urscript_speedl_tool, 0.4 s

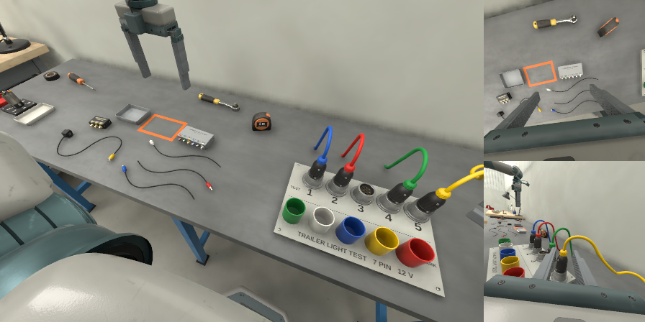R 506 400 196, -48 8 87, 88 0 48, 42. L -211 291 537, 0 100 0, 90 0 -45, 128. Base. Camera 537, 0 77 64, 100 0 0

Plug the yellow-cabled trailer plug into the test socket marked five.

speedl(in_tool([0.047, 0.000, -0.014, 0.00, 0.00, 0.00]), a=5) # right
rq_move(172) # right
speedl(in_tool([0.000, 0.000, 0.000, 0.00, 0.00, 0.00]), a=5) # left
rq_move(0) # left
set_base([0.000, 0.000, 0.000])
